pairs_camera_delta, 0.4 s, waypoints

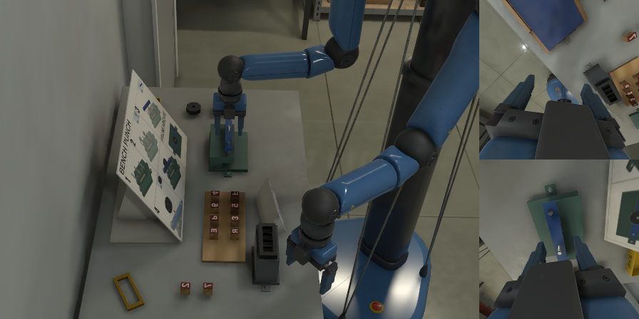R -32 -89 2018, -4 72 69, -100 -3 -2, 57. L 155 255 1521, -4 72 69, -66 -54 52, 94. Base. Camera 1430, 4 -72 -69

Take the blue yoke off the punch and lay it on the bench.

R: position x=+0 y=+0 z=+0 grip=-37 | base forward=+0 left=+0 turn_left=+0.0
